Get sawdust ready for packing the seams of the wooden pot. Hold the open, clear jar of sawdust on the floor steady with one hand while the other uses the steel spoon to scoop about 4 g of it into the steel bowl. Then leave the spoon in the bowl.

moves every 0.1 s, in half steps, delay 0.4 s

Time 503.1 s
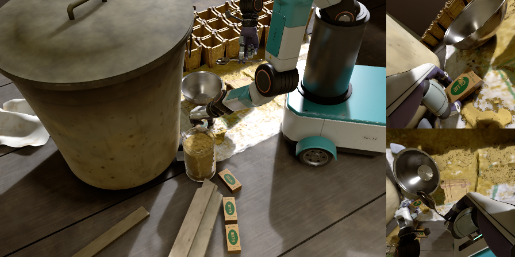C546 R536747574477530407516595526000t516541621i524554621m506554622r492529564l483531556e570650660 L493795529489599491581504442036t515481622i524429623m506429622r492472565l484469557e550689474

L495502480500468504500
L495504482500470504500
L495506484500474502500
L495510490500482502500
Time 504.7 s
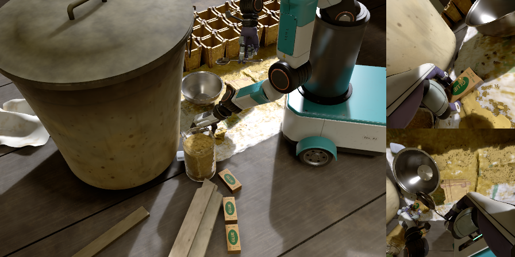C546 R536747574477529407516595526000t515541621i524554621m506555622r492529564l483531556e570650660 L496797520491599488598506482036t515481622i524429623m506429622r492472565l484469557e562690481

L504482500500504496500
L494472500500506496500
L490470503500506496500
L490472503500506498500
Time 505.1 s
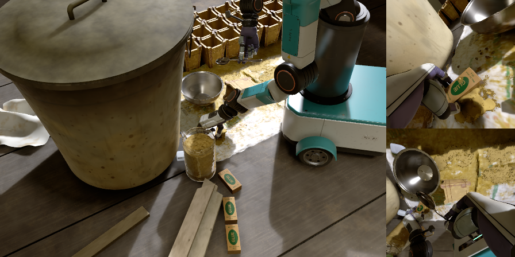C546 R536747574476530407516595526000t515541621i524554621m506555622r492529564l483531556e570650660 L502797519494599487598503482036t515481622i524429623m506429622r492472565l484469557e565690479

L492476503500506498500
L496484500500504498500
hold
R500498500
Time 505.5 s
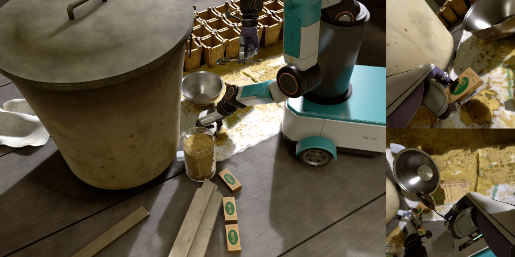C546 R536747574476529407516595526000t515541621i524554621m506555622r492529564l483531556e570650660 L501791519497599487598500478036t515481622i524429623m506429622r492472565l484469557e567689474

L500500500
hold
hold
L500498498496504496500
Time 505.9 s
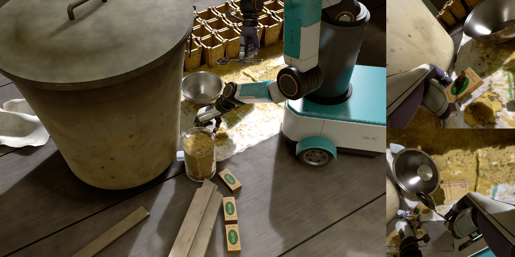C546 R536747574476529407516595526000t515541621i524554621m506555622r492529564l483531556e570650660 L500789520497599487597499475036t515481622i524429623m506429622r492472565l484469557e566688471

L504494498493510490500
L506492500491516483500
Rt501510496i498494498m500497499 L510492501488520479500
L510492501486522477500
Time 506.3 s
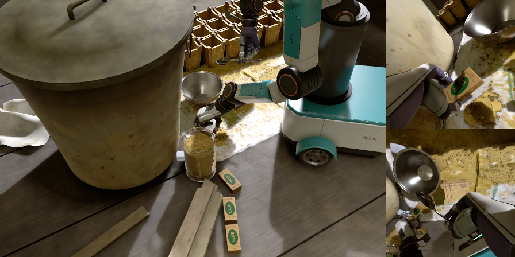C546 R536747574477530407516595526000t515541621i524554621m506555622r492529564l483531556e570650660 L500789520497599487597499476036t515481622i524429623m506429622r492472565l484469557e566688471

L512492499486522477500
L512490499486522475500
L512490499486524475500
R500500500 L512492501486524475500
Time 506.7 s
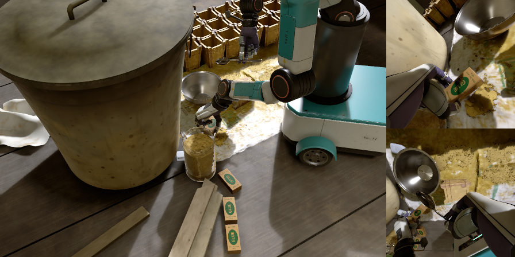C546 R536747574477530407516595526000t515541621i524554621m506555622r492529564l483531556e570650660 L502787519508597478592484464036t515481622i524429623m506429622r492472565l484469557e561687467

L512492499486522477500
L510492499486522477500
R500500496502500500500 L510494497488524479500
R501504480504500498500 L506496496491528481500
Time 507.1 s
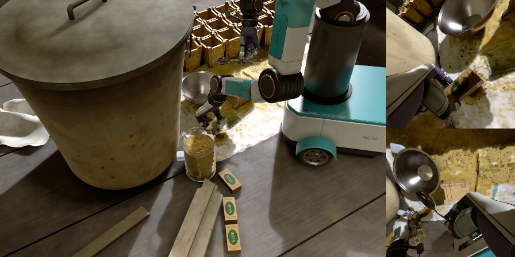C546 R536747574476529407516595526000t515541621i523554621m506555622r492529564l483531556e570650660 L505785519519592467581466453036t515481622i524429623m506429622r492472565l484469557e552686465

R503510460508500495500 L503500492493530484500
R502514438511502491500e531560458 L499504490497532490500
R500518420515504489500e542580439 L497506488502534494500
R502522410519504489500e539588421 L491508487504534498500
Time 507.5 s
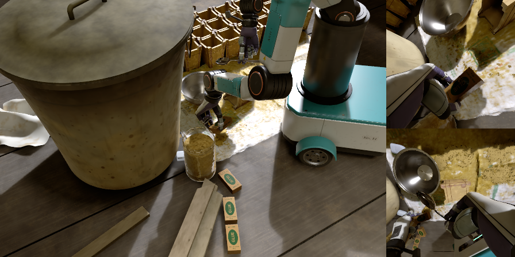C546 R535747574476530408516595527000t515541621i523554621m506555622r492529564l483531556e570650660 L508784518527584454565448444036t515481622i524429623m506429622r492472565l484469557e544686466

R500526408519504489500e536588405 L489510485508534501500
R500534414521504490500e535582391 L487510485510534503500
R501548422521504490500e534574381 L489512485510534503500
R498564436522504492500e532562378 L489512483508534503500
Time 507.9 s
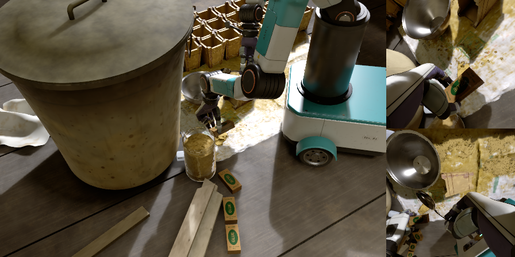C546 R536752559478541411523590536000t515541621i523554621m506555622r492529564l483531556e576663651 L507785515520581445542442430036t515481622i524429623m506429622r492472565l484469557e539685466

R497578452524502496500e530550378 L489512483508534503500
R496586468524500498500e524538382 L487512483510534501500
R496588478522498498500e507526395 L489512481510532501500
R497582484520498499500 L489510481508530503500
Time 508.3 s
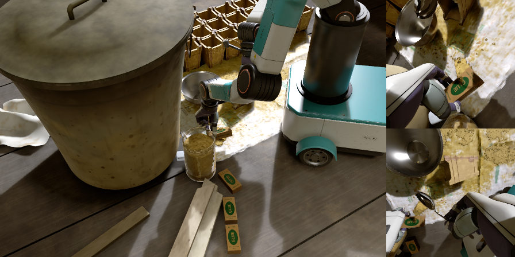C546 R536761541479555419531582548000t515541621i523554621m506555622r492529564l483531556e583681628 L504788511503585447523448418036t515481622i524429623m506429622r492472565l484469557e536682462

R495570486516498501500 L493510484506526502500
R495550490512500501500 L493506488504518502500
R498532494508500501500 L496504494504512502500
R500526498506500500500 L498512498
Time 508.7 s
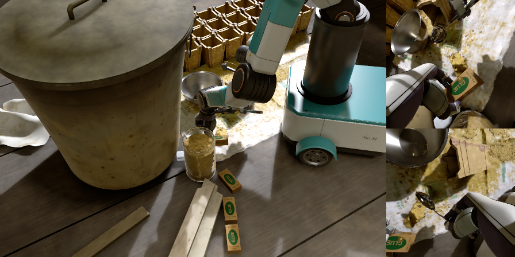C546 R535781535481568430532572561000t515541621i523554621m506555622r492529564l483531556e587689603 L501790508489588454502454411036t515481622i524429623m506429622r492472565l484469557e532680458

R500524500502500500500 L498520498500502500500
R498520500 L500520502
R498516500 L500516500
R500508494500494500500 L502508500
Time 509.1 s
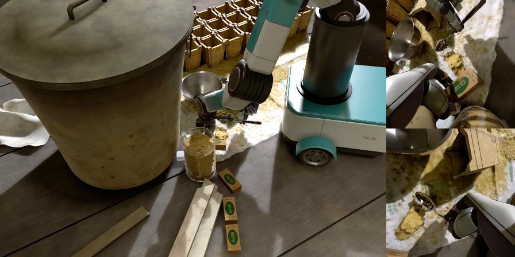C546 R534792533482574435532567567000t515541621i523554621m506555622r492529564l483531556e582691592 L499792506482589459491457410036t515481622i524429623m506429622r492472565l484469557e529678457

R499502488500486500500 L502502500
R499500484500480500500 L503500510506502500500
R497498480500476500500 L505500520512504499500
R494498474498478500500e473500490 L506500524514506499500
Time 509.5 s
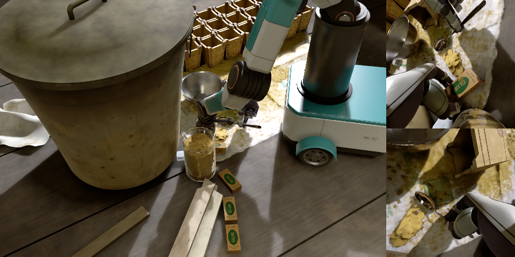C546 R534796533482574435531567567000t515541621i523554621m506555622r492529564l483531556e580691589 L499797506482589459490457410036t515481622i524429623m506429622r492472565l484469557e529680461

R494498468496482500500e475498486 L506500524514506497500
R492498469494488500500e479498481 L508500526514504497500
R494498468492492501500e482498479 L506498526514504499500
R492500471494494498500e481498483 L506500522512504497500
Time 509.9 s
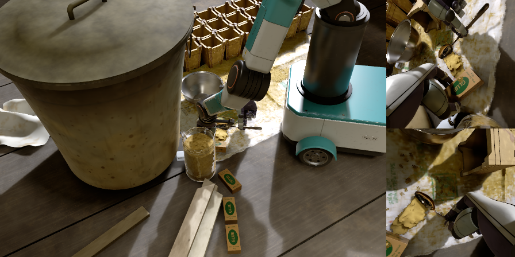C546 R534796529492574433520567571000t515541621i523554621m506556622r492529564l483531556e577691587 L500797509482592465488462408036t515481622i524429623m506429622r492472565l484469557e529680461

R492500476492496499500e481498489 L505500518510504497500
R497498488482500499500e493500511
R500496502474504498500
R501498508470508496500
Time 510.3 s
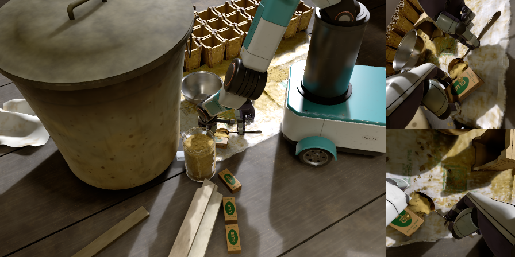C546 R533796522498571429514570570000t515541621i523554621m506555622r492529564l483531556e572690583 L501797514482595474485471406036t515481622i524429623m506429622r492472565l484469557e527679462

R500498506468508496500
R502500504468508500500
R502502504468508506500 L500498502
R506498504473506510500 L502492500
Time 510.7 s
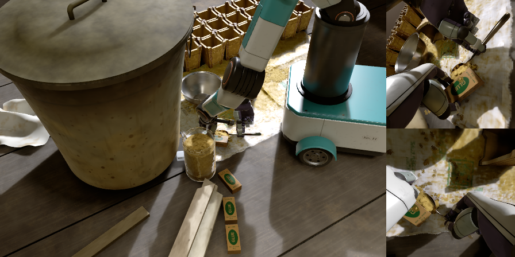C546 R532796519499559419516580558000t515541621i523554621m506555622r492529564l483531556e570690584 L502797516483596478483475405036t515481622i524429623m506429622r492472565l484469557e525679463

R508490501477506514500 L504484500
R512480501479506517500 L508476497
R514472501479506517500 L510466499
R516468499477504516500 L512460499
